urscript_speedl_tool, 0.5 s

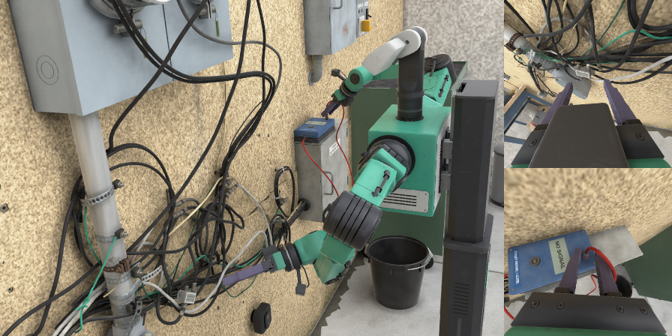R 250 551 1972, -45 70 56, 78 -1 63, 26. L -111 692 1065, -96 23 -17, -1 57 82, 60. Camera 1550, -3 36 93, 100 8 0

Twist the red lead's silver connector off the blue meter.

speedl(in_tool([0.004, -0.004, 0.001, -1.19, 0.01, 1.16]), a=5) # right
rq_move(171) # right
speedl(in_tool([-0.002, -0.001, 0.001, 0.00, 0.00, 0.00]), a=5) # left
rq_move(63) # left
